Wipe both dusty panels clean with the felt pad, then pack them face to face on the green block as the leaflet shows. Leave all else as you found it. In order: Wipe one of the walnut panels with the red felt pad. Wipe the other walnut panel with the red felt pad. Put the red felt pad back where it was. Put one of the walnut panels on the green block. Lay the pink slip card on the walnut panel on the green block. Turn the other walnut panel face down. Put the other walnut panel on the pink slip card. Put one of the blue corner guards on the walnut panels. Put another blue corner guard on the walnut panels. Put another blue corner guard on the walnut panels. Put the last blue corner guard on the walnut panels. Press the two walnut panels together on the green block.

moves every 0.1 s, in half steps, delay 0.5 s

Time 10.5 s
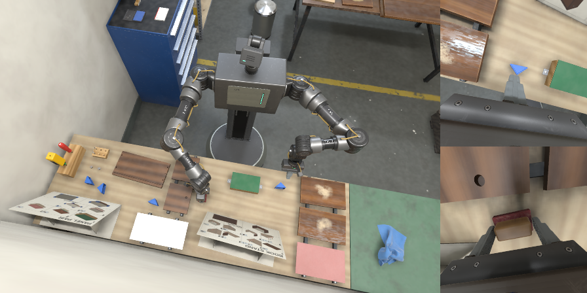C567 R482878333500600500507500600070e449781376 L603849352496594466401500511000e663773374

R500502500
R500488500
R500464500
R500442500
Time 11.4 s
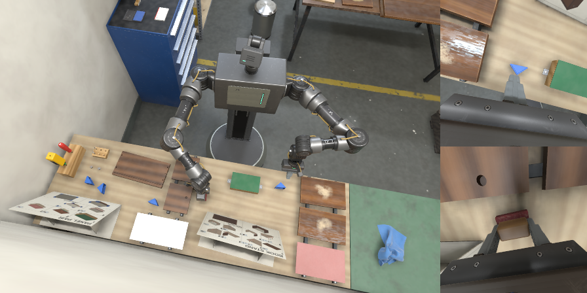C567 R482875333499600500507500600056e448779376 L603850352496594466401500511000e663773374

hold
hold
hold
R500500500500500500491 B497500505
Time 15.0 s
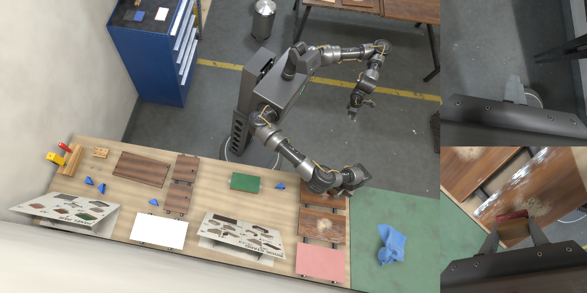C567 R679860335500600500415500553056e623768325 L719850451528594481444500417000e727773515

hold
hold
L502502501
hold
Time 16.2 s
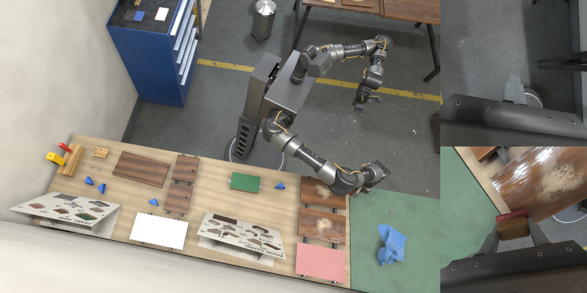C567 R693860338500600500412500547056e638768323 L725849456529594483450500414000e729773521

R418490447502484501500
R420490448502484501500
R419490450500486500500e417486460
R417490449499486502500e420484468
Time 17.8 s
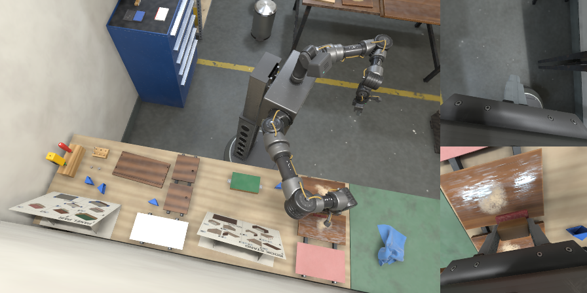C567 R644854305501600500402501517056e588762298 L725849456530594483450500414000e729773521

R468524452
R459530439
R454532435
R456532435
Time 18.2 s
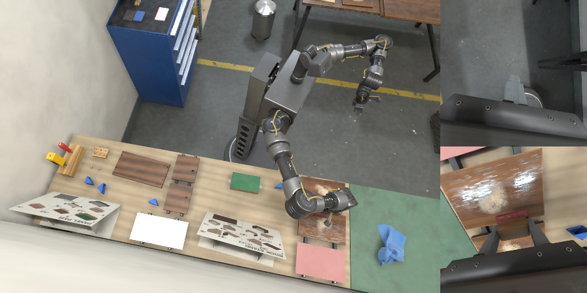C567 R644854304500600500402500517056e588762297 L725849456529594483450500414000e729773521

R466536448
R480538470
R490532487
R497522497
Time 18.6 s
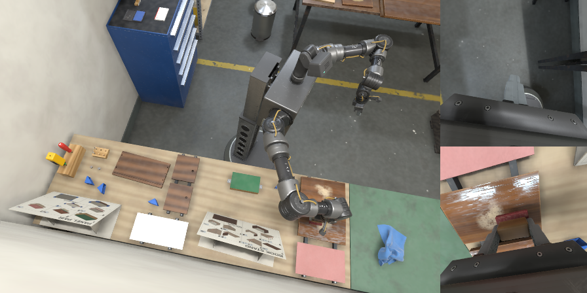C567 R637859294500600500402500517056e582765296 L725849456529594483450500414000e729773521

R517512496
R548508490
R576508485e579502510
R588508483e590500514
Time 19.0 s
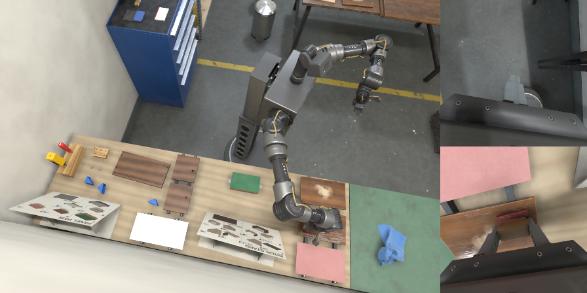C567 R631867284500600500402500517056e578770295 L725849456529594483450500414000e729773521

R590508482
R589508481
R586508482
R588508483
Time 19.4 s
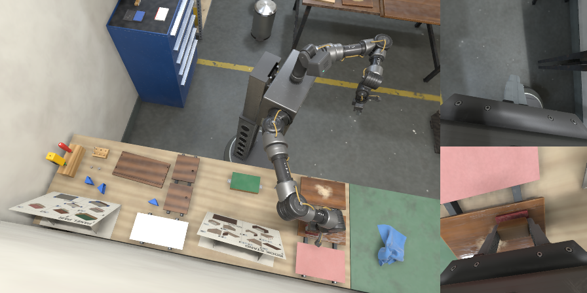C567 R637868283500600500402500518056e583771296 L725849457530594483450500414000e729773521

R575508502
R551508537e534514517
R509508554e483506493
R459508545
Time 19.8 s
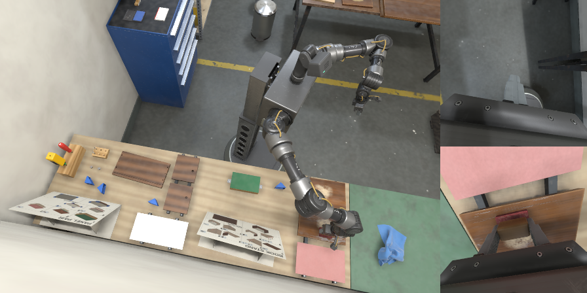C567 R655868279500600500402500518056e602772300 L725849456530594483450500414000e729773521

R425508529
R413508521
R411508519
R410508518
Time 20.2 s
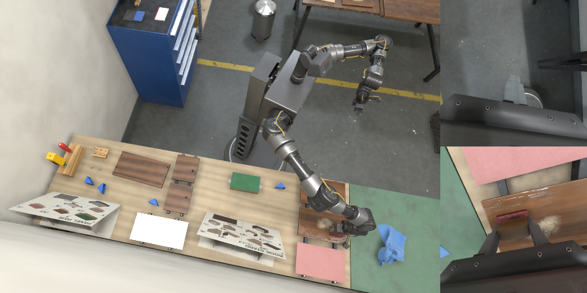C567 R669868283500600500401500517056e617775307 L725850456529594483450500414000e729773521

R411508520
R412508523e417498491
R439508535
R483508554
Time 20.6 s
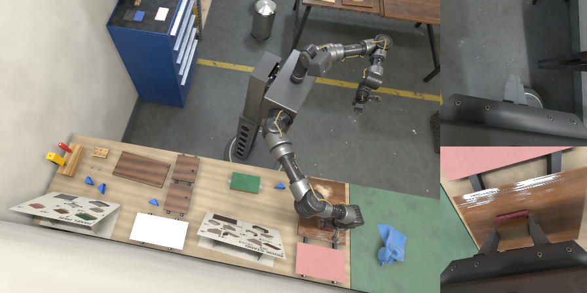C567 R652868289501600500402501517056e597774298 L725849456529594483450500414000e729773521

R530508546
R566508518
R584508492
R590508484
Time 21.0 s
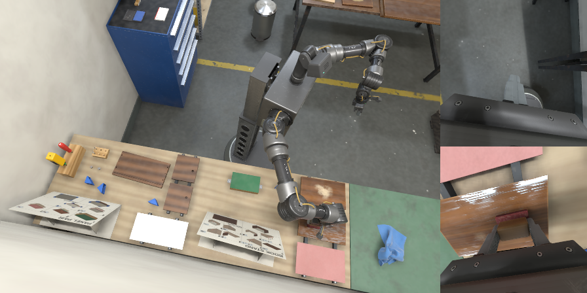C567 R636868293501600500402501518056e583773296 L725850456529594483450500414000e729773521

R589508481
R587508481
R583508483
R581508485e585506536
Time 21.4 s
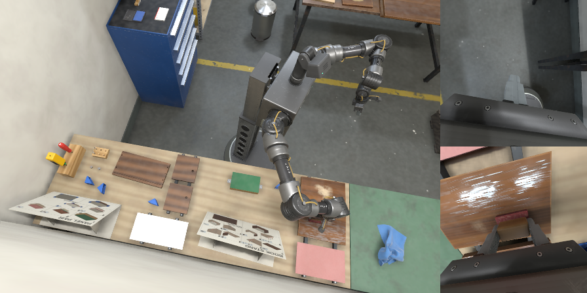C567 R644868299500600500402500517056e587773296 L725849456530594483450500414000e729773521

R561508489
R530508496
hold
R501508498
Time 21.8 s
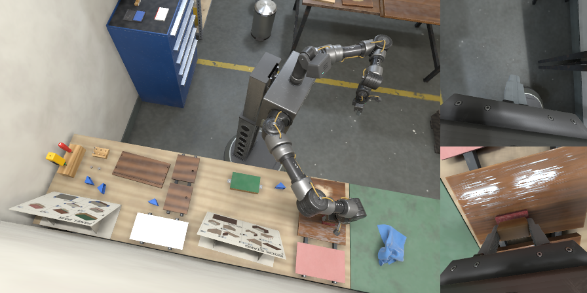C567 R662868296500600500402500517056e605774301 L725849456530594483450500414000e729773521

hold
R503500508
R505484528
R509472554
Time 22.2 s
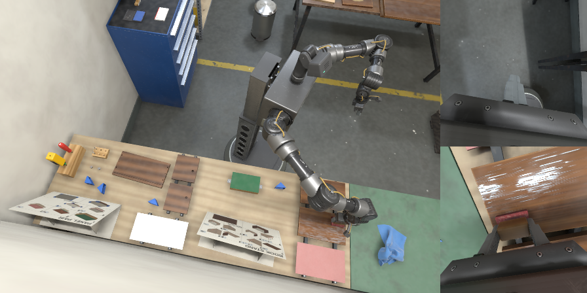C567 R672868294500600500402500517056e617775307 L725849456529594483450500414000e729773521

R513472577
R515484591
R517494598
R514510584
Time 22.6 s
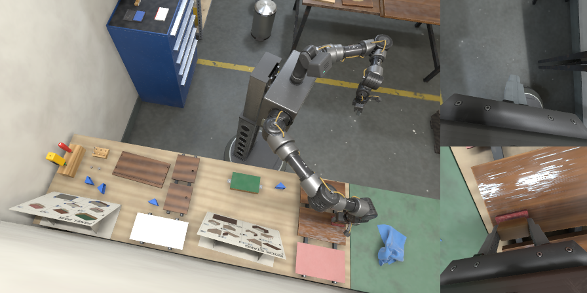C567 R673868296500600500402500517056e618775307 L725849456529594483450500414000e729773521

R511526557
R504530530e516512509
R502522512
R483512504500500500500
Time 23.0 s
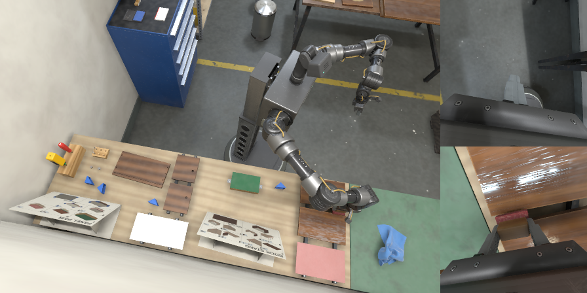C567 R675864313501600499402501517056e618772308 L725849456529594483450500414000e729773521

R453508508
R425508512
R413508510
R410508512
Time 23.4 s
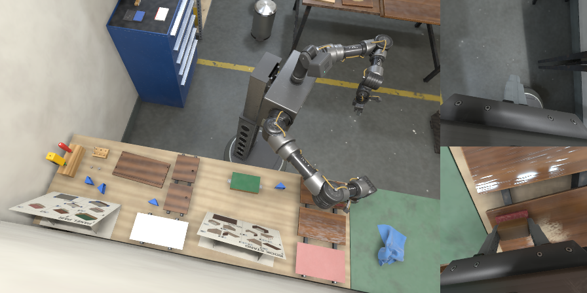C567 R677868323500600500402500517056e622774310 L725849456529594483450500414000e729773521

R412508512
R411508514
R411508514e438500482
R429508528
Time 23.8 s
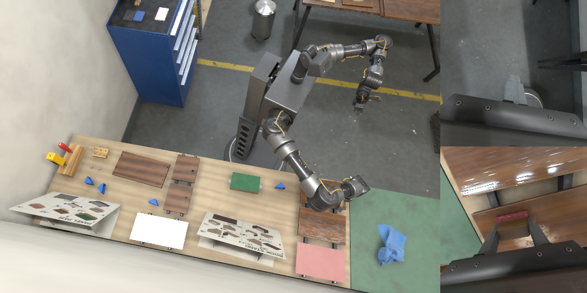C567 R667868325500600500402500518056e616775306 L725849456529594483450500414000e729773521

R460508553
R503508554
R548508531
R575508508
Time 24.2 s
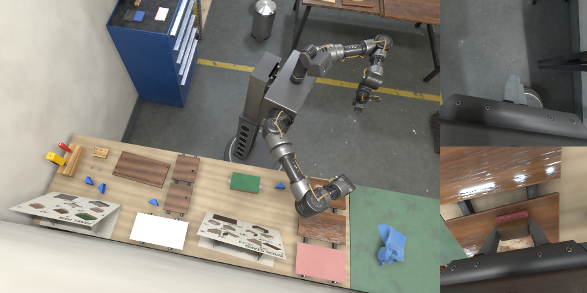C567 R649868328500600500402500518056e603775300 L725849456529594483450500414000e729773521

R584508492
R582508485
R586508482
R585508484e560500532
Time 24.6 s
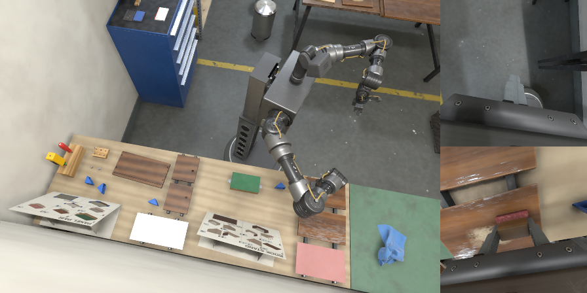C567 R644868337500600500402500517056e601775300 L725849456530594483450500414000e729773521

R586508487e561500535
R571508507e556504533
R545508541e549504534
R507508555e525508517
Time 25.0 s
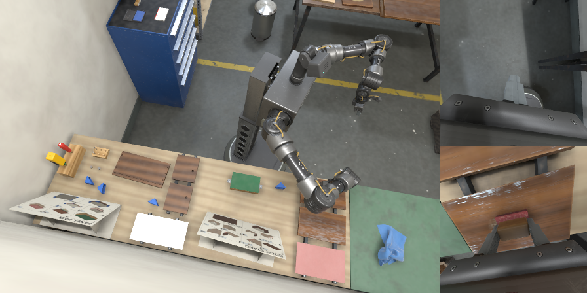C567 R661868336500600500402500517056e613775305 L725849456530594483450500414000e729773521

R461508544e489510491
R429508528e463506473
R412508517
R410508512
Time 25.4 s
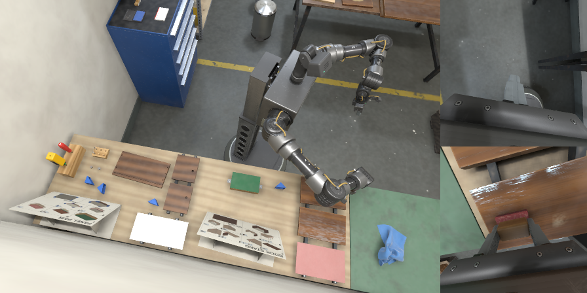C567 R677869337500600500402500518056e626775312 L725849456530594483450500414000e729773521

R412508512e456492475
R413508515e461486479
R411508514e462492482
R429494504
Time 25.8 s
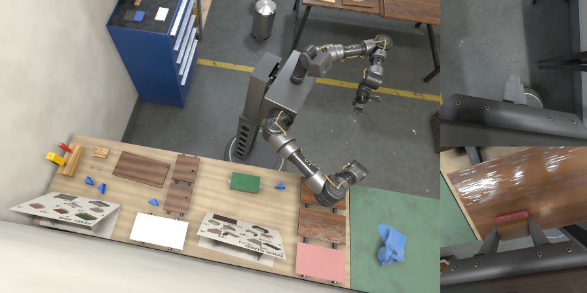C567 R669868345501600500402501517056e625775312 L725849456529594483450500414000e729773521

R457466488
R483450462
R497458431
R500472409
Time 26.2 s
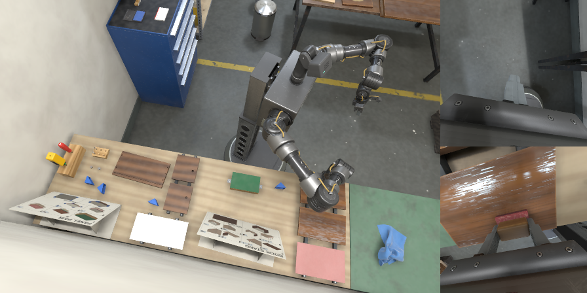C567 R651868348500600500402500518056e616774306 L725849456529594483450500414000e729773521

R500478398
R502480394
R501480396e454486491
R502480403e467482497
